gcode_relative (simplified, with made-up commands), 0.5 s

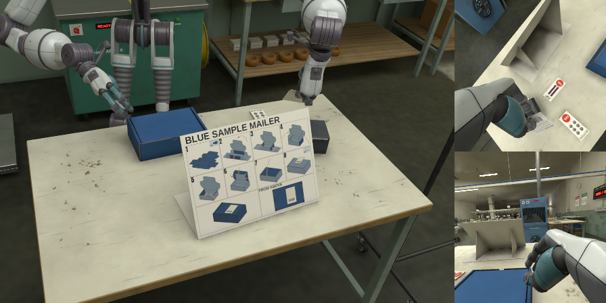R 575 36 153, 16 68 -71, 93 13 33, 11, tips 21 42 153, 30 74 155, 6 74 154. L 533 611 228, -65 -3 -76, -76 -4 65, 0, tips 21 -48 153, 30 -63 155, 6 -67 154. Base. Camera 1859 287 1019, -78 6 -62, 1 100 8

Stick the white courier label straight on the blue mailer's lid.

T2 G91 G1 X-5.4 Y-119.9 Z-7.1 A-0.4 B0.9 C5.2 S0.0
